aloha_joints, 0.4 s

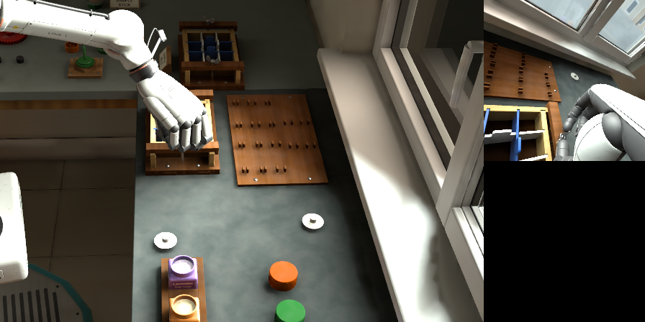R joints -15 -4 119 -58 61 68, 559 25 62, 1 1 -100, 68 -73 0, 6, tips 24 47 155, 25 86 157, 9 62 105, -14 57 94, -31 55 84. Torso joints 278. Base. Camera 273 -1226 1131, 25 72 -65, 96 -28 5
[-0.261, -0.062, 2.081, -1.011, 1.070, 1.192, 0.04, 0.024, 0.047, 0.155, 0.025, 0.086, 0.157, 0.009, 0.062, 0.105, -0.014, 0.057, 0.094, -0.031, 0.055, 0.084, 0.278, 0.000, 0.000, 0.000]

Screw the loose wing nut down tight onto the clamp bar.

[-0.320, 0.096, 1.904, -1.107, 1.479, 1.438, 0.02, 0.026, 0.050, 0.154, 0.025, 0.084, 0.156, 0.009, 0.062, 0.106, -0.014, 0.057, 0.093, -0.030, 0.056, 0.085, 0.278, 0.000, 0.000, 0.000]
